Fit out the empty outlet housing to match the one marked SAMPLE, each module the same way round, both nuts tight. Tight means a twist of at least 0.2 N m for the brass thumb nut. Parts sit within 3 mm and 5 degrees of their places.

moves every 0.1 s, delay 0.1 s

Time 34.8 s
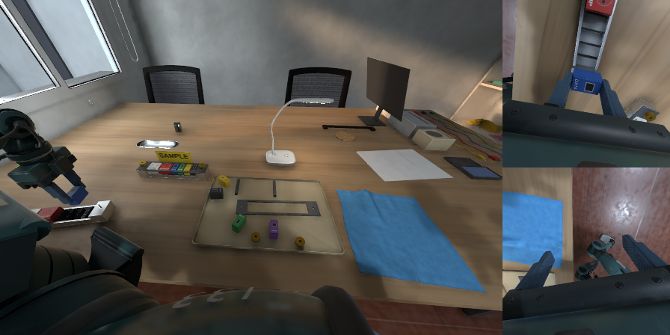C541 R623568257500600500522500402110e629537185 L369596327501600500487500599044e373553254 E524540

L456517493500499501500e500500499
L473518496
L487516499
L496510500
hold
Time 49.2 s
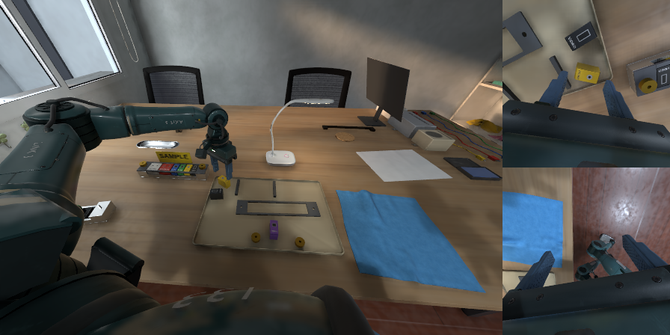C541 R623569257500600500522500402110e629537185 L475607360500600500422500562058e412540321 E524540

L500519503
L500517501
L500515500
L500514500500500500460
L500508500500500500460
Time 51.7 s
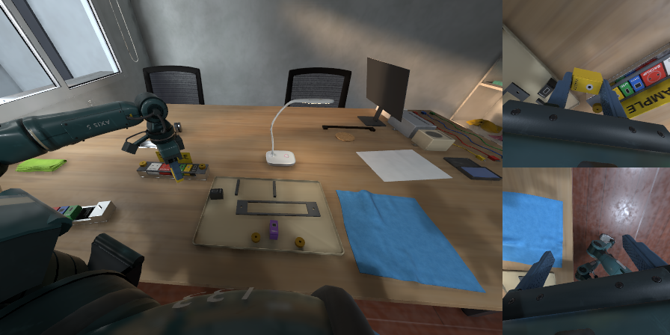C541 R623569257500600500522500402110e629537185 L436596349501600500443500582044e385542297 E524540

L435501478500515500500e478513448
L435501479500515500500e483514450
L435501479500515500500e488513454
L435501479500515500500e492509458
L435501478500515501500e495509462
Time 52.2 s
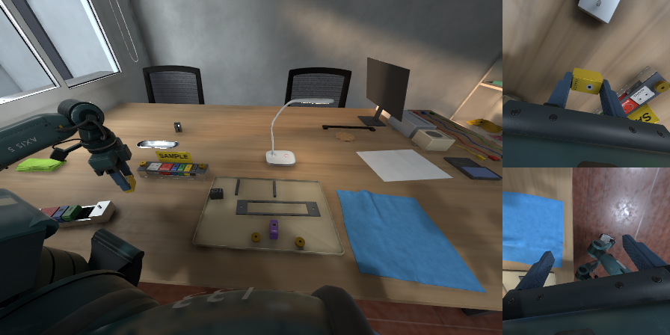C541 R623568257500600500522500402110e629537185 L402596338501600500467500594044e374548270 E524540

L435502479500514501500
L437506480500512500500
L447512483500507500500
L459518487e500503487
L476519493500501501500e501505492
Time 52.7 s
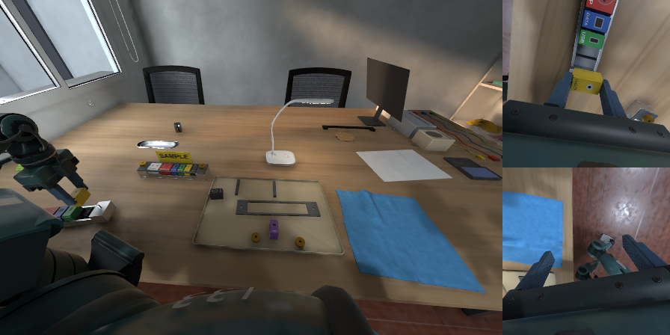C541 R623568257500600500522500402110e629537185 L371600328501600500485500599044e373551253 E524540

L490515497
L498508500
L499504500
hold
hold
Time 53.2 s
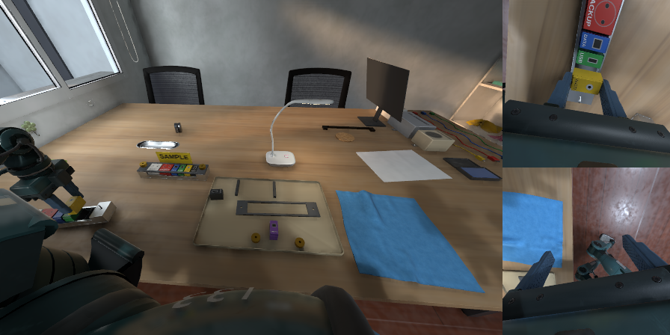C541 R623569257500600500522500402110e629538185 L366606327500600500486500599044e373553251 E524540

L500506500
L500513499
L500516499
L500514500
L500512500
L500512500
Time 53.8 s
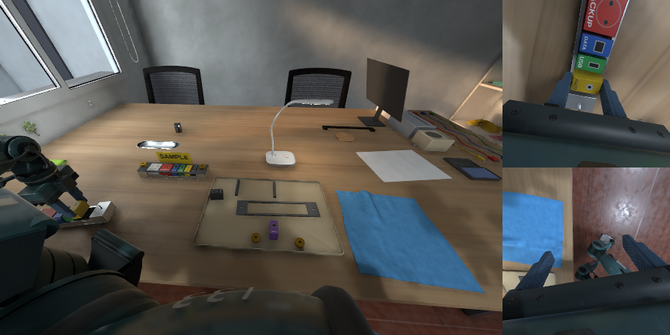C541 R623569257500600500522500402110e629538185 L366611327500600500486500599044e373553251 E524540

L500512500
L500511500
L500507500e500504501
hold
hold
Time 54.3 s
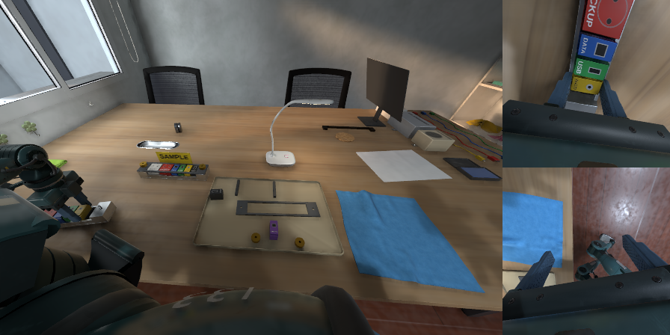C541 R623569257500600500522500402110e629537185 L366616327500600501486499599044e373553252 E524540

hold
L500504500499500500510
hold
hold
hold
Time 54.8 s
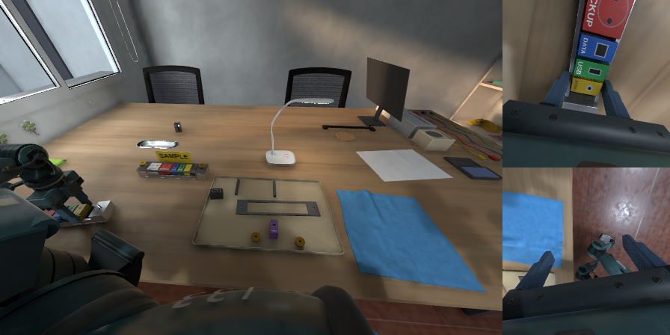C541 R623568257500600500522500402110e629537185 L366616327500600500486500599054e373553252 E524540

L500499500500500499504
L500488500
L502475500
L516464503500496500500e500498500
L532462506500490500500e500500505
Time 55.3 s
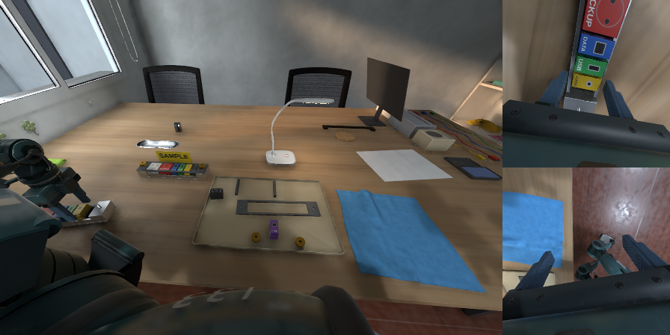C541 R623568257500600500522500402110e629537185 L367611327500600500486500599058e373552251 E524540

L550473510499480500500e500499513
L561487511499472501500e500498520
L568495513499467501500
L569499512500465500500
L569500512500465500500
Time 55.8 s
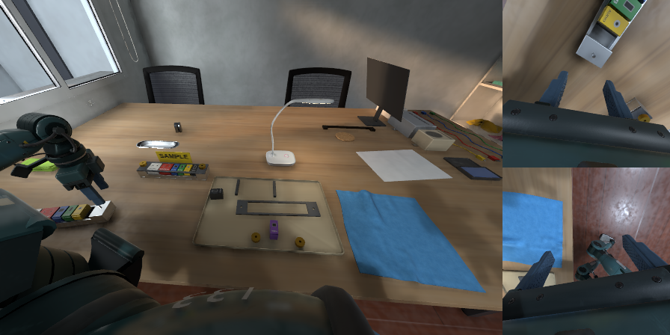C541 R623569257500600500522500402110e629537185 L393600331499600500450500587058e373551259 E524540

L569500512500465500500
L569500513500465500500
L568500513500465500500
L568500513500465500500
L568500513501465500500
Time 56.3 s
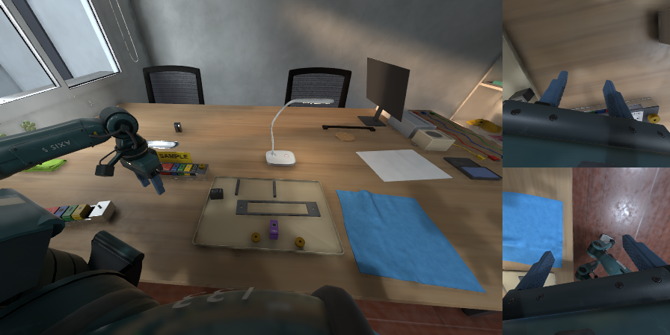C541 R623568257500600500522500402110e629537185 L429600338499600500409499541058e378545282 E524540

L568500513501468500500e534487553
L566501512501473499500e540485551
L557506511500483499500
L545512509500492500500
L528515505
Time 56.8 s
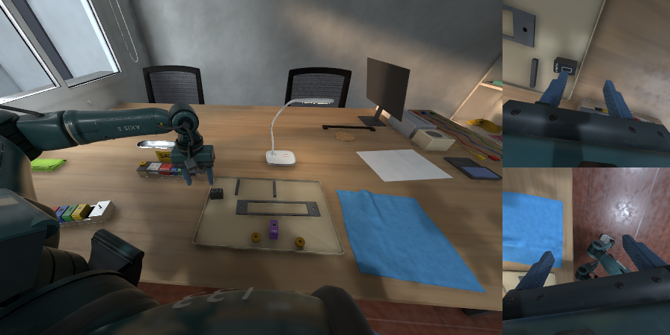C541 R623568257500600500522500402110e629537185 L463601344500600500400500493058e396538309 E524540

L513514503
L503509501
hold
hold
hold
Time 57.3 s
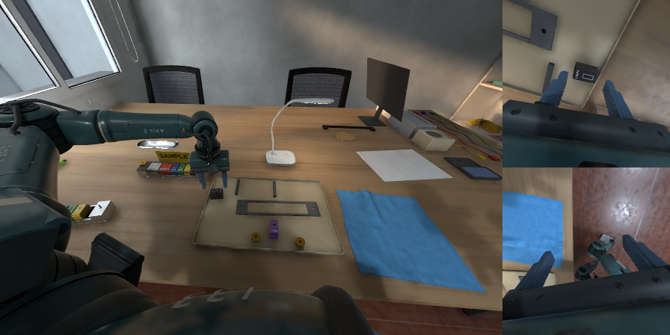C541 R623568257500600500522500402110e629537185 L470606345500600500400500491058e403539315 E524540

L500507502500501500500
L500514503500502500500
L500518502500502500500
L500517501
L500516500
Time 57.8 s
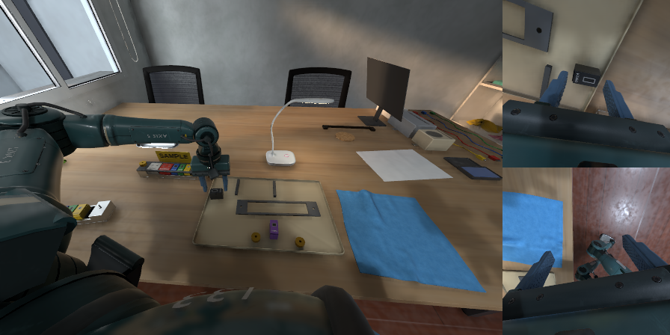C541 R623568257500600500522500402110e629537185 L471612346500600500400500493058e403540316 E524540

L500513500500500500460
L500508500500500500460
L500503501501500499460
L500500500501500500460
L500501500500500500490
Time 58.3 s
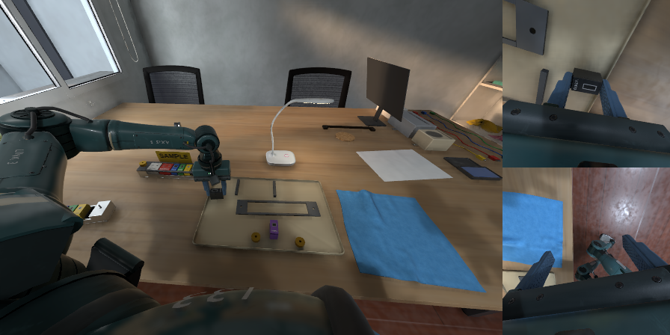C541 R623568257500600500522500402110e629537185 L471616346500600500400500493044e404542316 E524540

L500501500500500500490
L500500500500500500490
hold
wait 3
L500488500
L499474500
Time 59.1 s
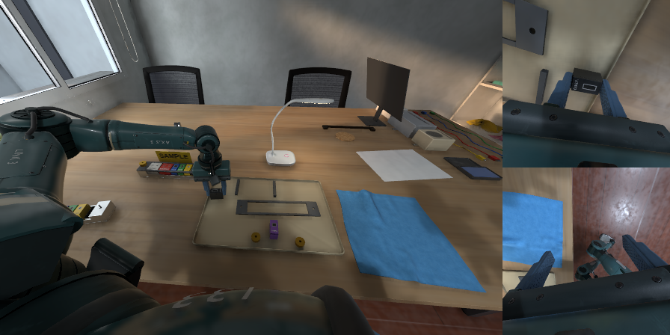C541 R623568257500600500522500402110e629537185 L471616346500600500400500493044e404542316 E524540

L491459498500503499500
L479454495499508499500
L459463492499517500500
L442479489500527500500
L434492487500532500500
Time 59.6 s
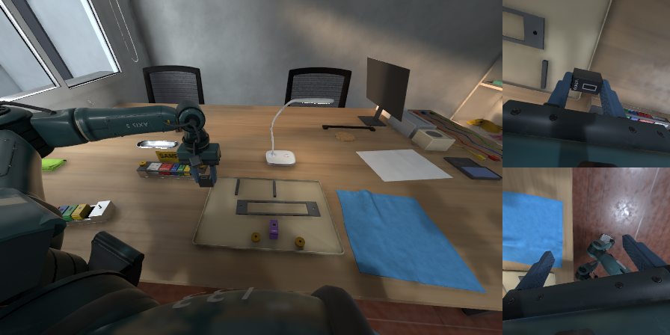C541 R623568257500600500522500402110e629537185 L462598344501600500400501506044e395539308 E524540

L432498486499534500500
L432500486499535501500
L432501487500536500500
L432501487500536500500e483518448
L433501487500535500500e488518452
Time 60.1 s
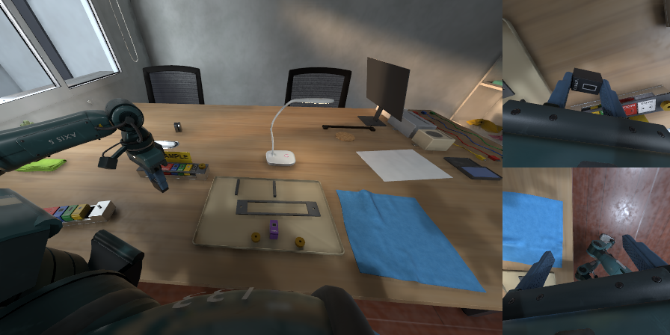C541 R623568257500600500522500402110e629537185 L427596338501600500421500562044e377545280 E524540

L433501487500536500500
L432502486500535500500
L432503487500532500500
L436506488500527500500e499505474
L446512490500517501500e500505482
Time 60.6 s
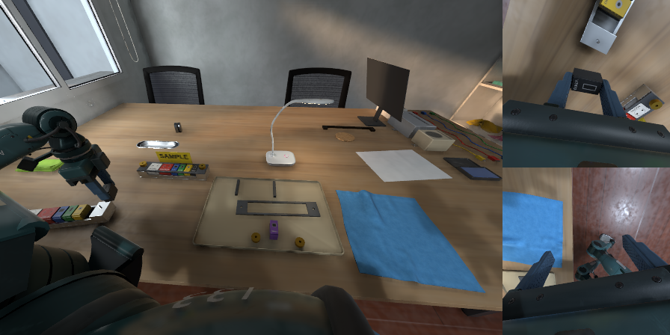C541 R623569257500600500522500402110e629537185 L391597331501600500471500596044e373552258 E524540

L461517493501507501500e500503487
L478518497500502501500e500501494
L490515499e500501498
L497509500e501503499
Le500500499
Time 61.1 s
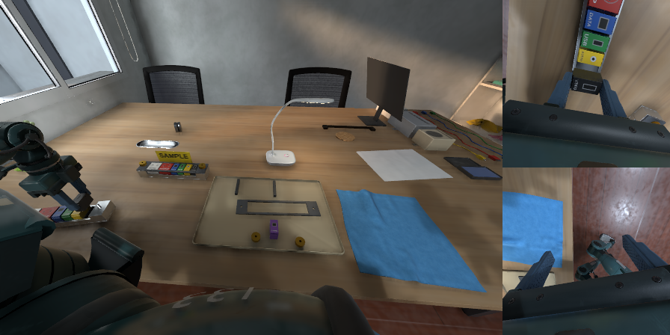C541 R623568257500600500522500402110e629537185 L373604327500600500486500599044e373553252 E524540

hold
hold
L501505501
L501513501
L500515501
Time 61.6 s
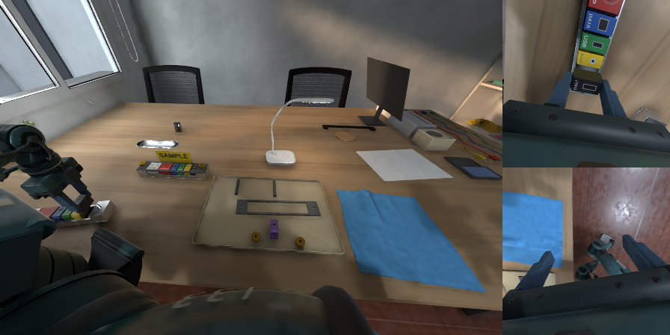C541 R623568257500600500522500402110e629537186 L373605327500600500486500599044e373553252 E524540

L500513500
L500512500501500500500
L500513500e501505499
L500513500
L501511500
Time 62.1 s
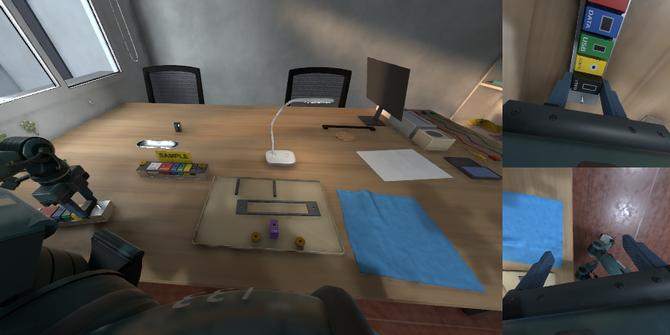C541 R623568257500600500522500402110e629537185 L373613328500600500486500599044e373554252 E524540

L500507500
hold
hold
L500502500499500500510
hold
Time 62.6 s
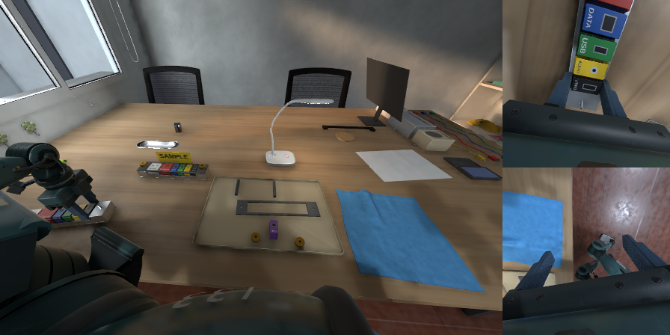C541 R623569257500600500522500402110e629537185 L373616328500600501486499599044e373554252 E524540

hold
hold
L500498500500500500513
L500487500
L503475500
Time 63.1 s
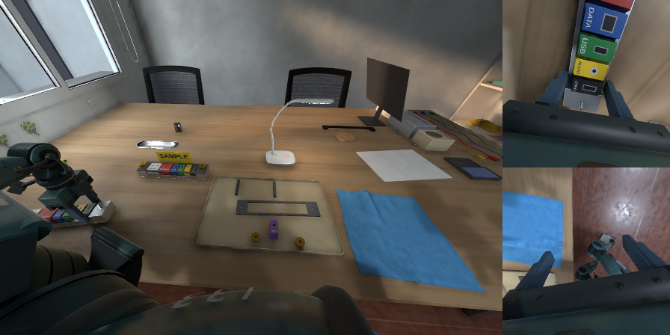C541 R623569257500600500522500402110e629537185 L373616328500600500486500599063e373554253 E524540

L516464500e500500499
L532463501500501499500
L550473502
L563486502500502500500e500497516
L569495503e500496522
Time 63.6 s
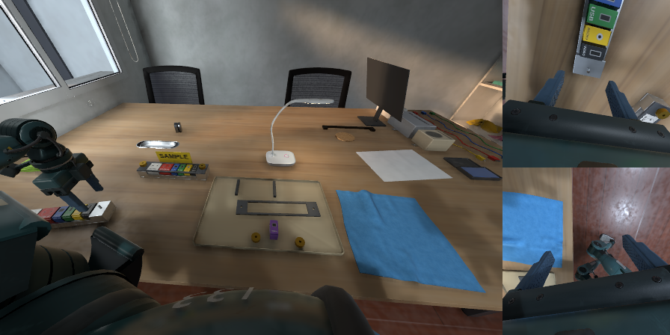C541 R623569257500600500522500402110e629537185 L385601328501600500487500599067e373553254 E524540

L570499503500502500500e501493529
L570500502499503500500e503491537
L570500503500503500500e506490543
L570500503500502500500
L570500503500502499500
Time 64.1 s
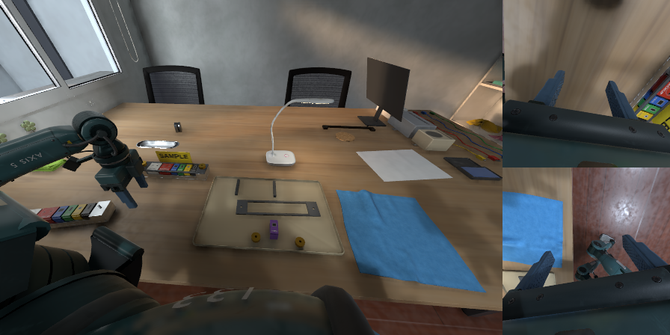C541 R623568257500600500522500402110e629537185 L421599329499600500491500600067e375549270 E524540

L570500503500503499500
L569500503
L570500503500502500500
L571499503500502500500e547482559
L570499503500503499500e554482553
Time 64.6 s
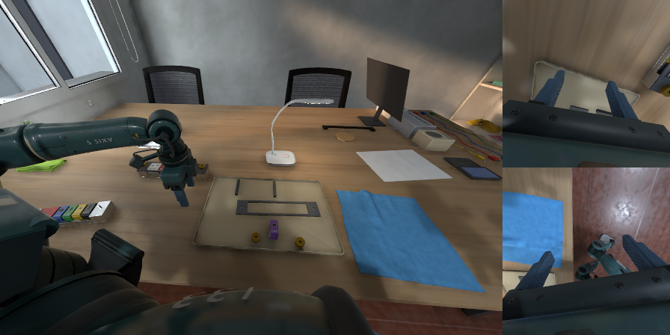C541 R623569257500600500522500402110e629537185 L458599330500600500495500600067e389540301 E524540

L571499504501503499500
L571500504
L571500503500502499500
L571500503500503499500
L570500504e570496520
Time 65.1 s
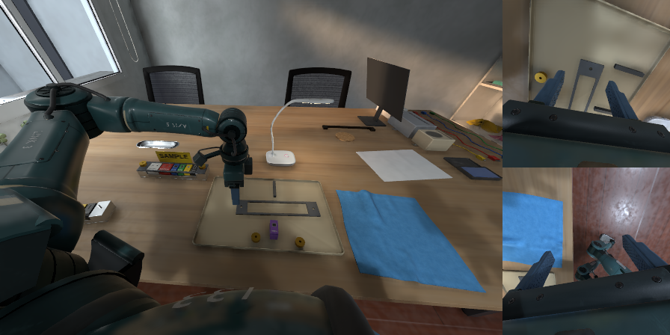C541 R623568257500600500522500402110e629537185 L494599331500600500499500600067e420534325 E524540

L571504504501502499500e570497513
L568508504
L557516503
L544521503
L524522503
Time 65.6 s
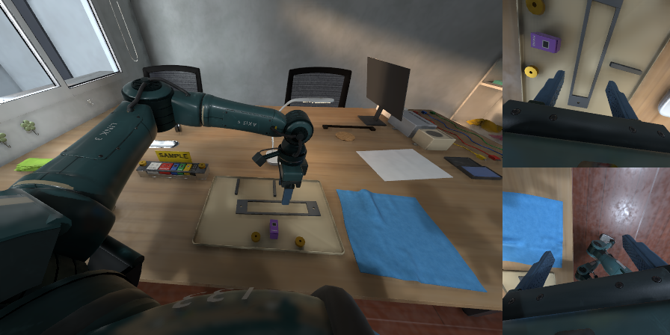C541 R623568257500600500522500402110e629537186 L528602332500600500502500600067e454534331 E524540

L511518503
L503510502
hold
L500500501
hold
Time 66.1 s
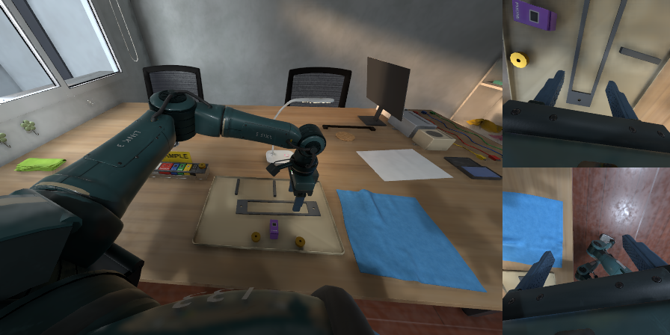C541 R623568257500600500522500402110e629537186 L535609332501600500502500600067e461538331 E524540

hold
hold
L499511501500501500500
L499521502
L498524501499501501500
L499520500
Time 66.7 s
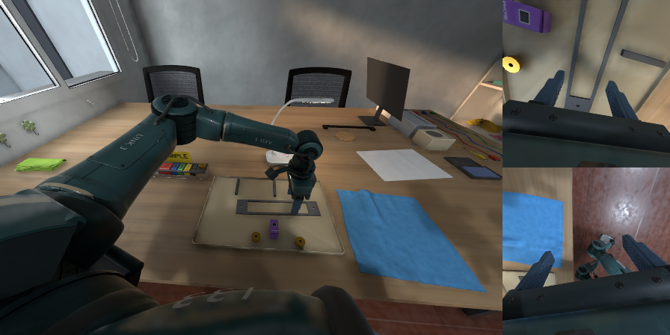C541 R623568257500600500522500402110e629537185 L535615333500600500503500600067e461541331 E524540

L500516500500501500500
L500513500
L500508500
L500503500500500500460
L500502500500500500460
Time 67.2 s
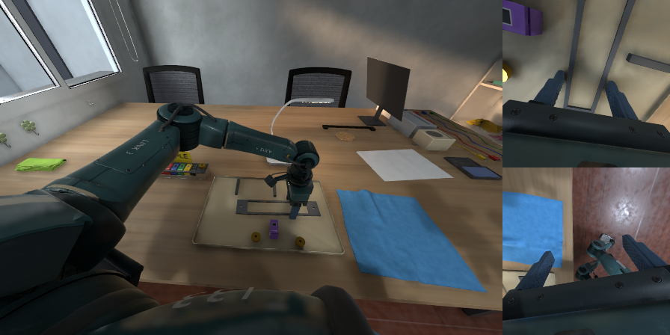C541 R623568257500600500522500402110e629537186 L535621333500600500504500600067e462545331 E524540

L500502500500500500460
L500502500500500500490
L500502500500500500490
L500502500500500500490
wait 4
L500489500
L499474500
L495454500
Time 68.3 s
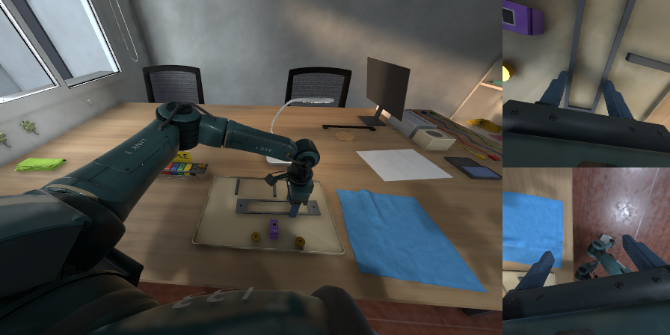C541 R623568257500600500522500402110e629537185 L535618333500600500504500600057e462544331 E524540

L487445499
L467453498500499500500
L446469497500498501500e446479498
L434484496499498501500
L431491496499498501500
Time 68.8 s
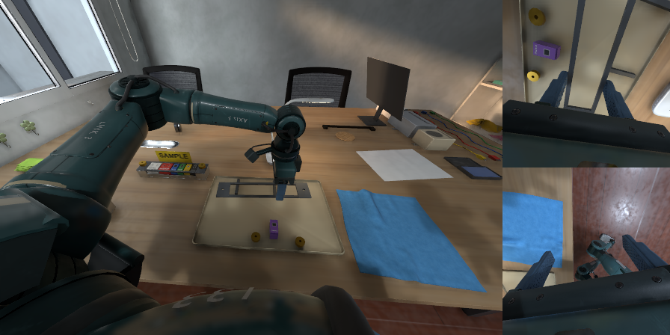C541 R623568257500600500522500402110e629537185 L518597332501600501503499600057e446532331 E524540

L429497496499498501500
L430499496500498501500
L430500496500497501500
L430501495e436509462
L429501495500498501500e437512454
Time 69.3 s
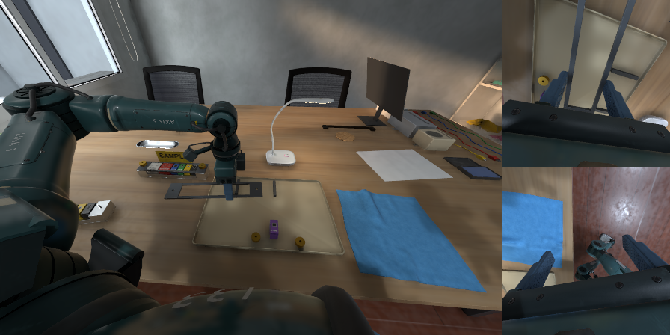C541 R623568257500600500522500402110e629537185 L482595330501600501499499600057e411534320 E524540

L430501496500498501500e443513448
L429501496499497501500
L430500496
L430501496500498500500
L430501496500498501500
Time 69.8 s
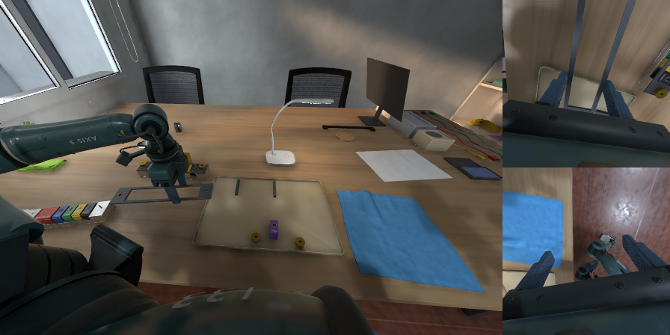C541 R623569257500600500522500402110e629537185 L446596328501600501495499600057e383542292 E524540

L429501496500497501500
L430501496500497501500e488520446
L430501496
L430501496500498501500
L430501496500498501500e499508467
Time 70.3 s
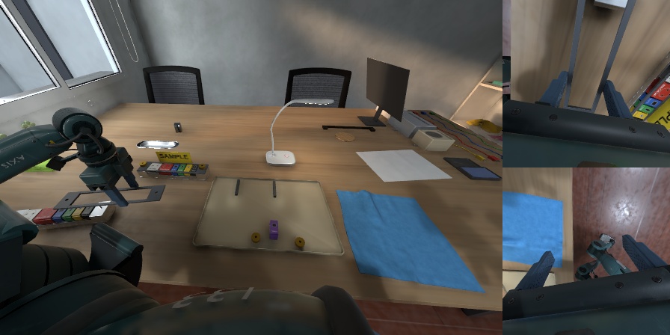C541 R623569257500600500522500402110e629537185 L410596327500600502491498600057e374553263 E524540

L429501496500498501500e499501471
L430504496500498501500e499493477
L432508497500498501500e500495485
L443515498
L458522498
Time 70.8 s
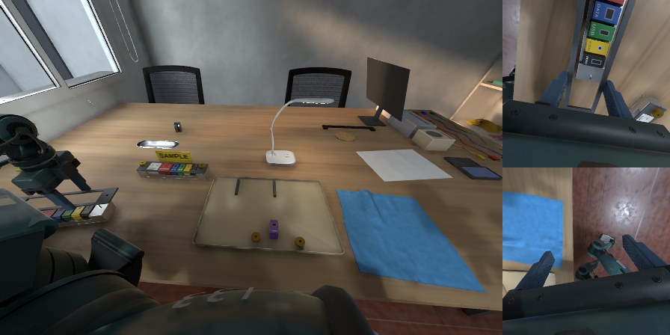C541 R623568257500600500522500402110e629537185 L374598325500600502487498599057e373553249 E524540

L476521499
L489516500
L496509500
hold
hold
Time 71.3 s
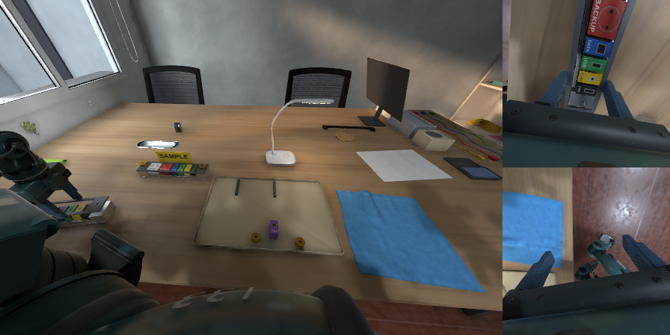C541 R623569257500600500522500402110e629537185 L366606324499600502487498599057e373553248 E524540

hold
L496500503501500501500
L492500505
L492501504501499501500
L495503503
L498504501500500501500
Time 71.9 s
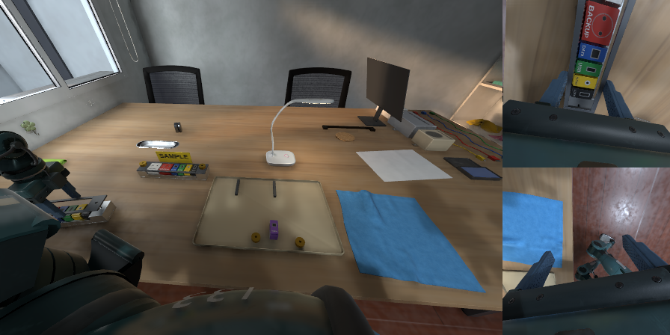C541 R623569257500600500522500402110e629537185 L363607326498600503487496599057e373552249 E524540

L499504501
L500504500
L500504500
L500504500e500503501
L500505500e500503501
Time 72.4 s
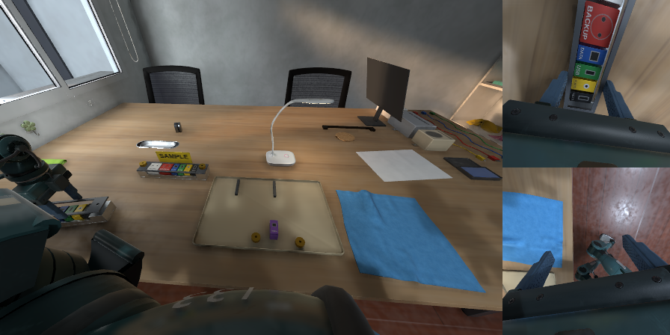C541 R623569257500600500522500402110e629537185 L363609326498600503487497599057e373552250 E524540

L500504500e500502501
Le500500501
hold
hold
L500502500
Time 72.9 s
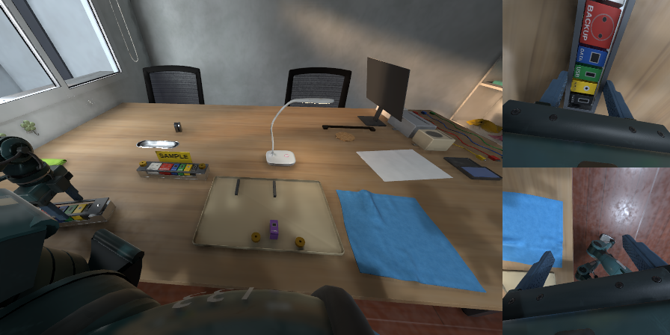C541 R623568257500600500522500402110e629537185 L363610326497600503487497599057e373553250 E524540

L500504500
L500505500
L500505500
L500505500
L500504500500500499500
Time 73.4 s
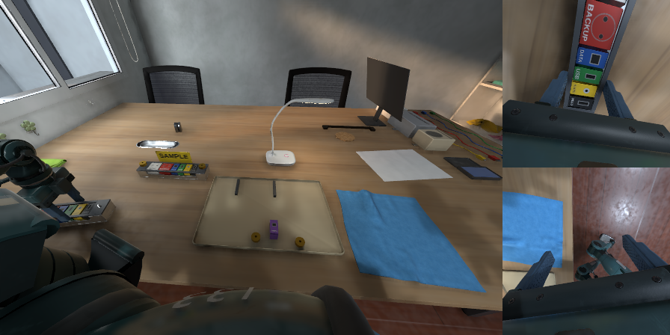C541 R623568257500600500522500402110e629537185 L362612326497600503487497599058e373553250 E524540

L500505500
hold
hold
L500501499
L500498499
L500497499
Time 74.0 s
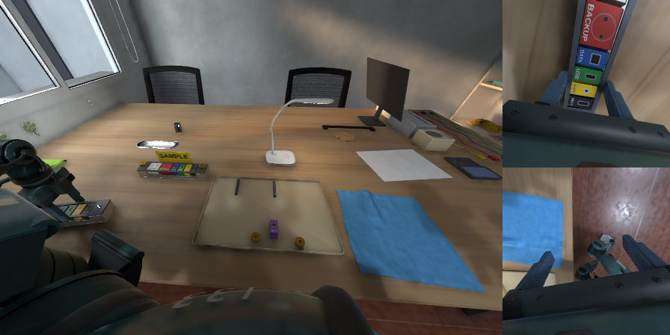C541 R623568257500600500522500402110e629537185 L362612326497600502487497599057e373553250 E524540

L500496500
L500498500
L500501500
L500503500
L500504500
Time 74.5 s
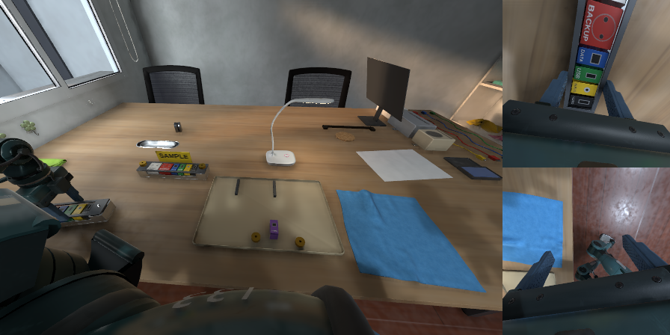C541 R623568257500600500522500402110e629537185 L363611326498600503487497599057e373553250 E524540

L500504500
L500503500
L500503500
Le501505498
hold
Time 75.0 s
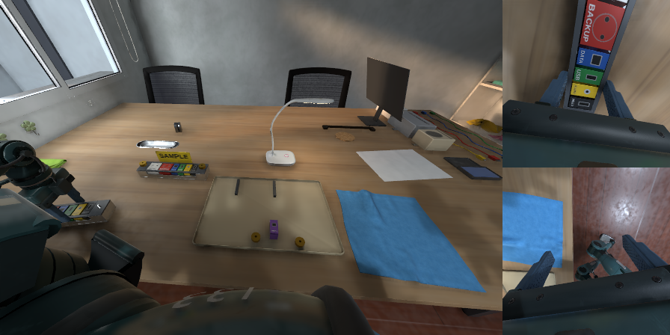C541 R623568257500600500522500402110e629537186 L362612326498600503487497599057e373553250 E524540

hold
L500503500500500500511
hold
hold
hold
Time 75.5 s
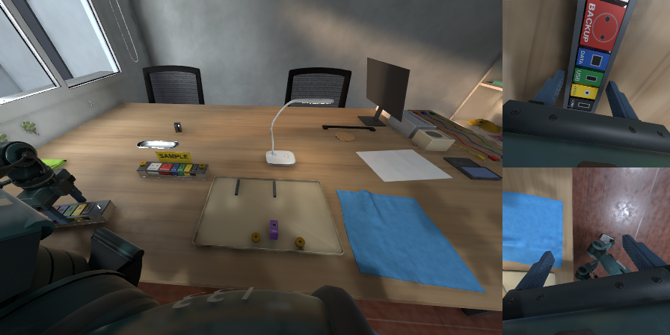C541 R623569257500600500522500402110e629537185 L363613326498600502487497599068e373554250 E524540

L500498500501500500470
L500488500
L503476499
L518469497500498500500
L535470495499496500500e500498495
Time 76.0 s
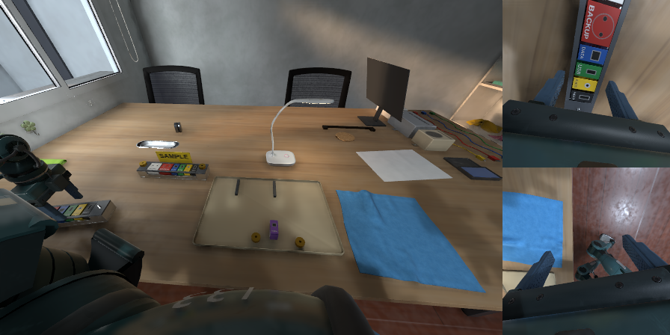C541 R623569257500600500522500402110e629537185 L364607326498600503487496599062e373553249 E524540

L551480493499493500500e501503496
L561491492499489500500e500502498
L567498491499486500500e500502505
L568500491499485499500e499501509
L567500492500484499500e499498516
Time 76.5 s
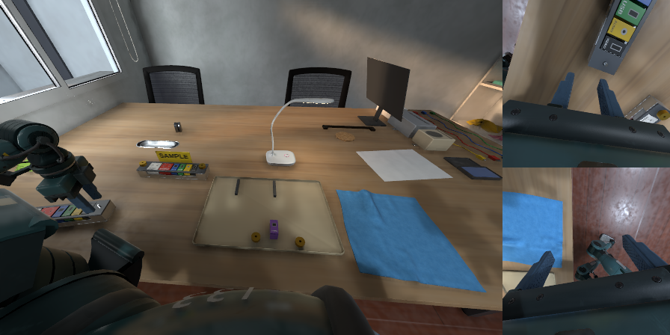C541 R623568257500600500522500402110e629537185 L392599322497600502469497595038e373553248 E524540

L567500491499483499500e499496525
L568500491499483499500e500495534
L568500491500484499500e502493541
L568500491500484499500
L567500492500484499500
